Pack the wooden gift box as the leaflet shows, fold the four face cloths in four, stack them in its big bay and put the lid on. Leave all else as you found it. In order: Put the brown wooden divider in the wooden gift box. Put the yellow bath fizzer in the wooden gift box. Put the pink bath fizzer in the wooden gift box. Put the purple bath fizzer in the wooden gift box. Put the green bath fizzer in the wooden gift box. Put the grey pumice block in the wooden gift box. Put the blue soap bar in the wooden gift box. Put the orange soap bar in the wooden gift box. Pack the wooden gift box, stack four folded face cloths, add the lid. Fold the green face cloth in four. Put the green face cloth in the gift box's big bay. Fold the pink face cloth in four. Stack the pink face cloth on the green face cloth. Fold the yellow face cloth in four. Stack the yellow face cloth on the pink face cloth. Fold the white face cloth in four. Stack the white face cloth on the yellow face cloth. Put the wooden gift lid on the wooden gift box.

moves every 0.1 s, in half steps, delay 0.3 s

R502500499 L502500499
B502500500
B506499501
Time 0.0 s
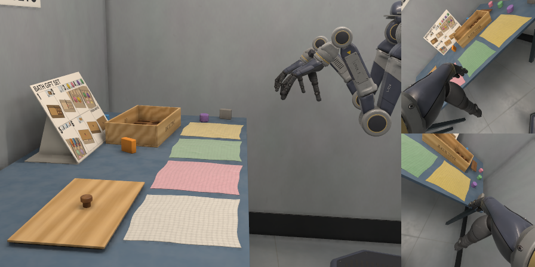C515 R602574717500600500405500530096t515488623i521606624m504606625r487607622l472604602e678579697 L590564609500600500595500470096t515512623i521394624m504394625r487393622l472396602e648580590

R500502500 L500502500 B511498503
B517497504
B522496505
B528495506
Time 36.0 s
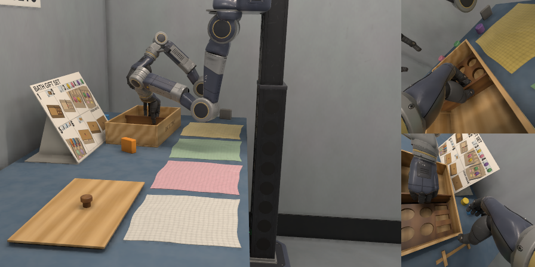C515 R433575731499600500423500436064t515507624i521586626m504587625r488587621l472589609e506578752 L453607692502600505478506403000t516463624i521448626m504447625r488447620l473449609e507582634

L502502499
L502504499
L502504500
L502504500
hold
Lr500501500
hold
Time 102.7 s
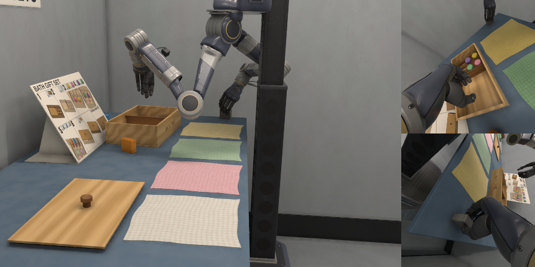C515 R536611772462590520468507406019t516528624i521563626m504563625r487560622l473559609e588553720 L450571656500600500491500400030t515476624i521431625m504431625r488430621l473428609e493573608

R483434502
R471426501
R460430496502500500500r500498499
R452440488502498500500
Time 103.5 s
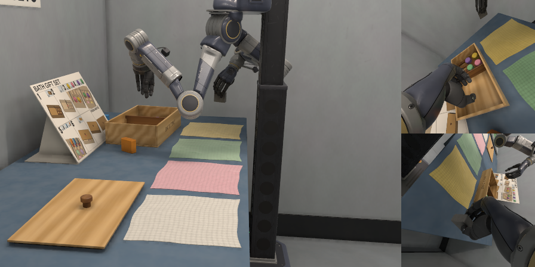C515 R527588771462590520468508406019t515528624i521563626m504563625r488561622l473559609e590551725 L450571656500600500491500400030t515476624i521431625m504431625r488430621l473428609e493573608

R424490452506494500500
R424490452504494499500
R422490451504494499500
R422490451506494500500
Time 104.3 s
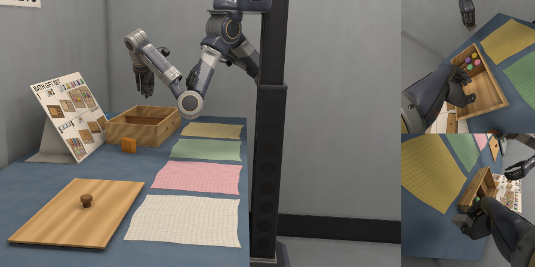C515 R493582751463589526477518404019t515528624i521563626m504563625r488561622l473559609e577566743 L450571656500600500491500400030t515476624i521431625m504431625r488430621l473428609e493573608

R417502460504496499500
R417504462504494499500
R417506462506494500500
R417506462506496500500
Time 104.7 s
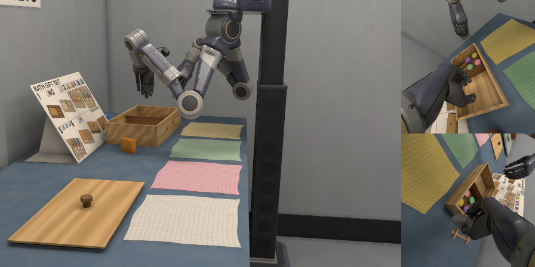C515 R475581741463588528481522404019t515528624i521563626m504563625r488561622l473559609e550580747 L450571656500600500491500400030t515476624i521431625m504431625r488430621l473428609e493573608

R417504462506496501500
R420506465504494501500
R434518475504496501500
R452530486504498501500t499514496
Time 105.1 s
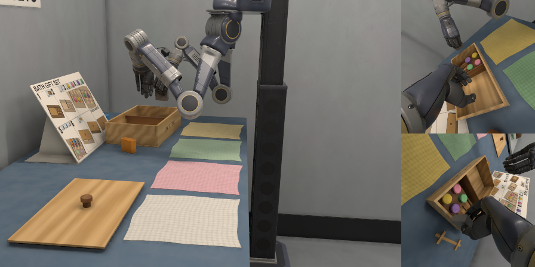C515 R456582733463588530485526405019t515528624i521563626m504563625r488561622l473559609e525582728 L450571656500600500491500400030t515476624i521431625m504431625r488430621l473428609e493573608

R470542495
R483548502
R491544504
R494532500
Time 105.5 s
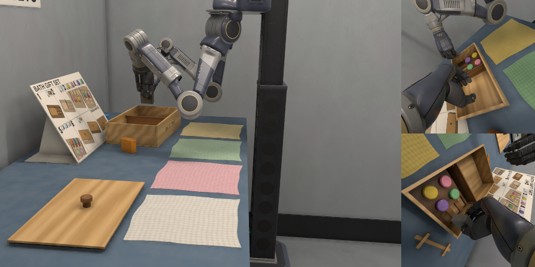C515 R441586726463587532488530405019t515528624i521563626m504563625r488561622l473559609e515580720 L450571656500600500491500400030t515476624i521431625m504431625r488430621l473428609e493573608

R498516500
hold
hold
hold
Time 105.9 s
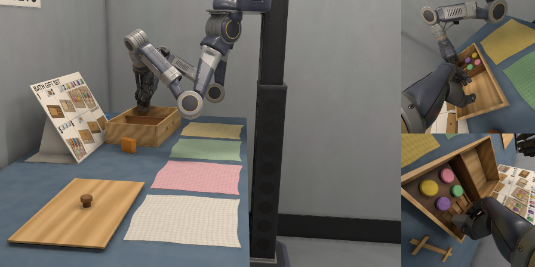C515 R438595727462587532488530405019t515528624i521563626m504563625r488561622l473559609e519581723 L450571656500600500491500400030t515476624i521431625m504431625r488430621l473428609e493573608

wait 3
R502500500
hold
hold
R502504500498500500500
R502512500
R502520500498502500500
R502524500497502497500
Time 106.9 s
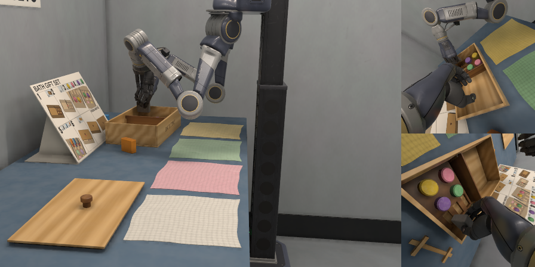C515 R438595727462587532488530405019t515528624i521563626m504563625r488561622l473559609e519581723 L450571656500600500491500400030t515476624i521431625m504431625r488430621l473428609e493573608

R500526500
R500526500498500500500
R502526500
R504524501
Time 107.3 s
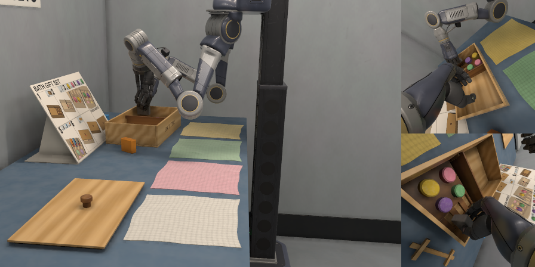C515 R438599727464588531487528405019t515528624i521563626m504563625r488561622l473559609e521581724 L450571656500600500491500400030t515476624i521431625m504431625r488430621l473428609e493573608

R502520500
R502516500
R502514500
R502512500
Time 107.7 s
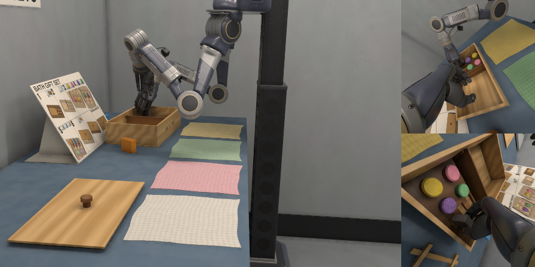C515 R438604727464588530488527405019t515528624i521563626m504563625r488561622l473559609e523582726 L450571656500600500491500400030t515476624i521431625m504431625r488430621l473428609e493573608

R504512501
R504514501t502514496m500499500
R504514501
R504512501
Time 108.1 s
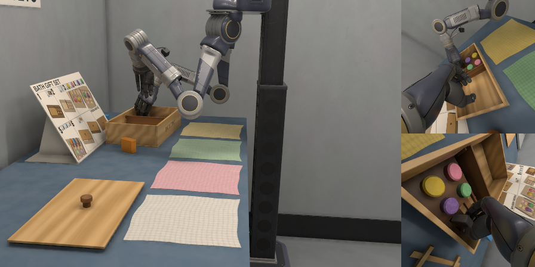C515 R437607727463588530487527405020t513528624i521562625m504563624r487561622l473559609e525582728 L450571656500600500491500400030t515476624i521431625m504431625r488430621l473428609e493573608

R504508501
Rt504515496
hold
Rt505516496
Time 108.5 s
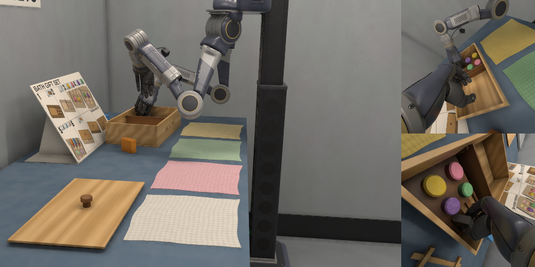C515 R437608727463588530487527405020t512527624i521561625m504562625r488561622l473559609e525583728 L450571656500600500491500400030t515476624i521431625m504431625r488430621l473428609e493573608

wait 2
R504506501
R502502500t506516496
R502498500
R502496499
R502492499
R500490500
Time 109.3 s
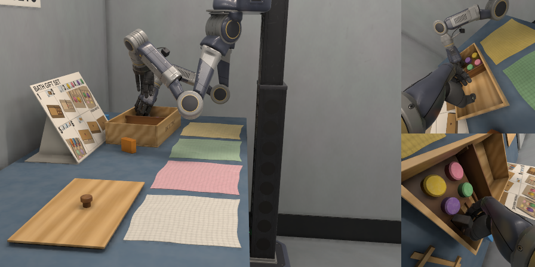C515 R437608727464588530487527405020t513527624i521562625m504562625r488560622l473559609e525583728 L450571656500600500491500400030t515476624i521431625m504431625r488430621l473428609e493573608

R500490500i499489496
R500494500
hold
hold
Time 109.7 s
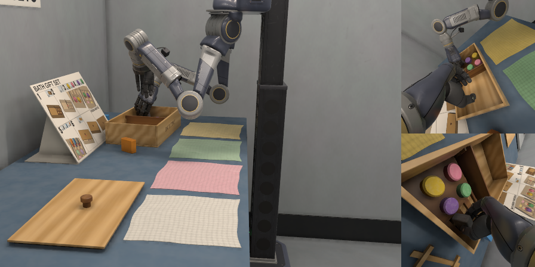C515 R437606727464588530488527405020t516528624i521563626m504563625r488560621l473559609e524582727 L450571656500600500491500400030t515476624i521431625m504431625r488430621l473428609e493573608

hold
Rt501514497
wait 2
R502500500500498500500
R501500502498494500500
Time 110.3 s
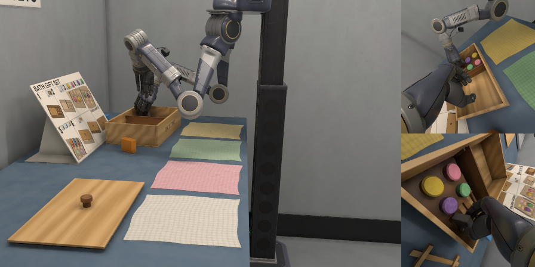C515 R437606727464588530487527405020t516528624i521563625m504563625r488560621l473559609e524582727 L450571656500600500491500400030t515476624i521431625m504431625r488430621l473428609e493573608

R501500504498492500500
R501500504498492500500
R503502503498492500500
R503504503498494500500
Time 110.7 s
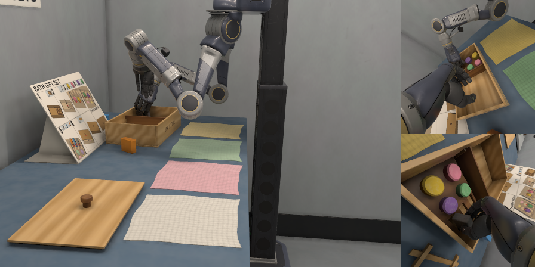C515 R437606727463589529490527404020t515528625i521563625m504563625r488560621l473559609e523582727 L450571656500600500491500400030t515476624i521431625m504431625r488430621l473428609e493573608

R501506502
R500506500
hold
R500504500
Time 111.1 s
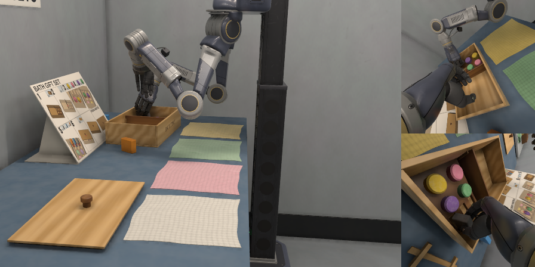C515 R437606727462589525495525403020t515528625i521563625m504563625r488560621l473559609e522582726 L450571656500600500491500400030t515476624i521431625m504431625r488430621l473428609e493573608

R500504500
R500504500500500502500
R502506499499500504500
R504506499501500504500
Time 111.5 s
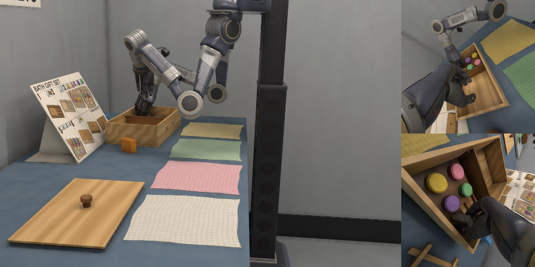C515 R437607727462589525495525403020t515528625i521563625m504563625r488560621l473559609e522582726 L450571656500600500491500400030t515476624i521431625m504431625r488430621l473428609e493573608

R504506501
R504506499501498502500
R504506499
hold
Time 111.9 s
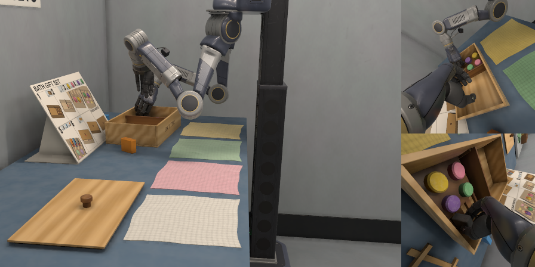C515 R437608727461588525494525403020t515528625i521563625m504563625r488560621l473559609e523582727 L450571656500600500491500400030t515476624i521431625m504431625r488430621l473428609e493573608

hold
hold
Rt502515496m500498499r500500501
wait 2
R504502501m500499500r500497499
R502500500499500498500
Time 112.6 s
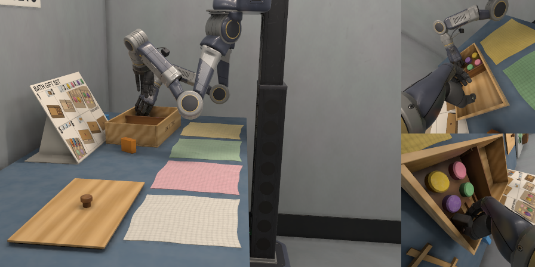C515 R437608727459588526495526404020t515528625i521563625m504562624r488560622l473559609e525582728 L450571656500600500491500400030t515476624i521431625m504431625r488430621l473428609e493573608

R502498500
R502496500
R500496500
R500498500500500498500
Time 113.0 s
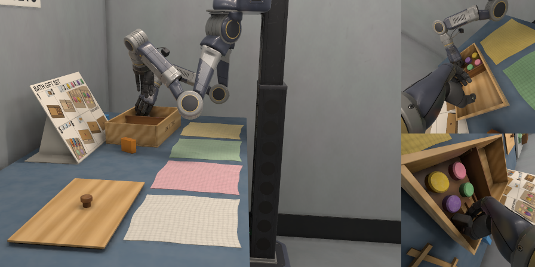C515 R437608727460588525495525403020t515528625i521563625m504562625r488559622l473559609e524582728 L450571656500600500491500400030t515476624i521431625m504431625r488430621l473428609e493573608

R500500500
R498500501
R500502500500500502500
R502504500499500504500
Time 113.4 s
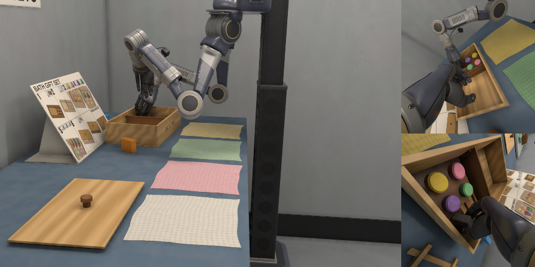C515 R437607727461589525495525403020t515528625i521563625m504562625r487559622l473559609e523582727 L450571656500600500491500400030t515476624i521431625m504431625r488430621l473428609e493573608

R504504501501500504500
R504504499501500504500
R502506499501500504500
R502506499501500504500
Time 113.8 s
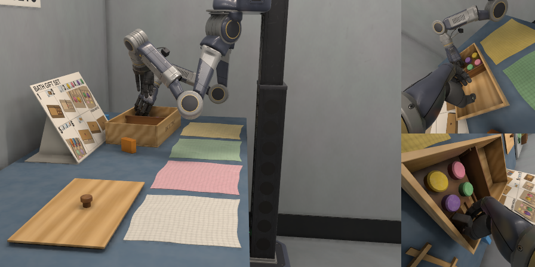C515 R436608727460588525495525403020t515528625i521563625m504562625r488559622l473559609e523582727 L450571656500600500491500400030t515476624i521431625m504431625r488430621l473428609e493573608

hold
hold
hold
hold
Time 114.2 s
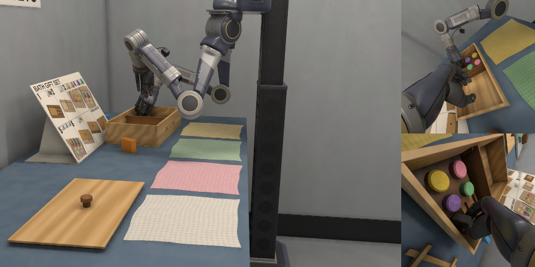C515 R436608727457586526494526404020t515527625i521562625m504562625r487559622l473559609e526583729 L450571656500600500491500400030t515476624i521431625m504431625r488430621l473428609e493573608

hold
R504502501
R504498501
R502498500
R502496500
R502498499500502500500
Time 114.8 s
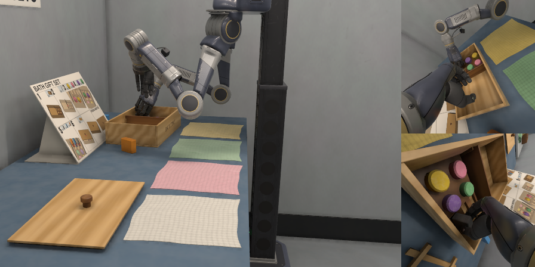C515 R437608727457586526494526404020t515528625i521562625m504562625r487559622l473559609e526583729 L450571656500600500491500400030t515476624i521431625m504431625r488430621l473428609e493573608

R501500496500504500500
R501500496500504500500
R501500496500504502500
R502504499
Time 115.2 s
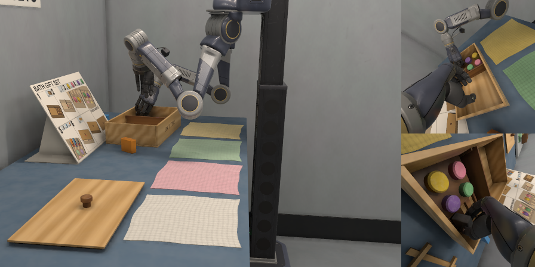C515 R437607727458587526493526404020t515528625i521563625m504562625r487559622l473559609e526583729 L450571656500600500491500400030t515476624i521431625m504431625r488430621l473428609e493573608

R504506499501500502500
R502506499501500504500
R504506499
R504508499500500502500
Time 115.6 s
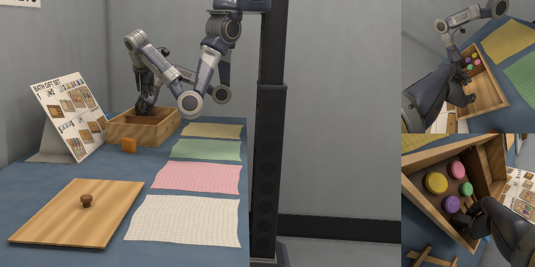C515 R437608727457586527490526404020t515527625i521562625m504562625r487559622l473559609e527583730 L450571656500600500491500400030t515476624i521431625m504431625r488430621l473428609e493573608

R504508499500500502500
hold
hold
hold
